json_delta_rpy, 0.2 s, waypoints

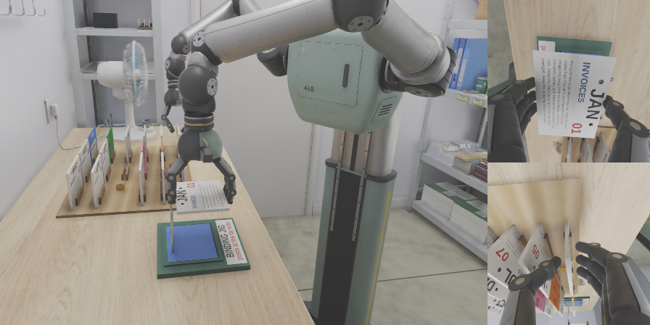R 246 -563 104, 18 29 -94, -86 51 0, 22, tips 0 -21 145, 23 19 146, 0 19 147, -23 19 147. L 570 10 134, -1 2 -100, 85 -52 -2, 100, tips 0 62 145, 23 -56 147, 0 -56 147, -23 -56 147. Base. Camera 1026 614 485, -65 -68 -34, -73 68 3

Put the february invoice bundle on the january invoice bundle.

{"right": {"position": {"x": 0.2, "y": -0.4, "z": -0.3}, "thumb": {"thumb_x": 0.0, "thumb_y": -0.9, "thumb_z": 0.1}, "index": {"index_x": 0.0, "index_y": -0.1, "index_z": 0.0}, "middle": {"middle_x": 0.0, "middle_y": 0.1, "middle_z": 0.0}, "ring": {"ring_x": 0.0, "ring_y": -0.3, "ring_z": 0.0}}, "left": {"position": {"x": 14.9, "y": -9.5, "z": -1.9}, "rotation": {"roll": -0.3, "pitch": -0.3, "yaw": 0.5}, "grip": 0.68, "thumb": {"thumb_x": 0.0, "thumb_y": -12.4, "thumb_z": 1.6}, "index": {"index_x": 0.0, "index_y": 8.1, "index_z": 0.8}, "middle": {"middle_x": 0.0, "middle_y": 6.9, "middle_z": 0.8}, "ring": {"ring_x": 0.0, "ring_y": 7.1, "ring_z": 0.8}}, "base": {"forward": 0.0, "left": 0.1, "turn_left": 0.0}}
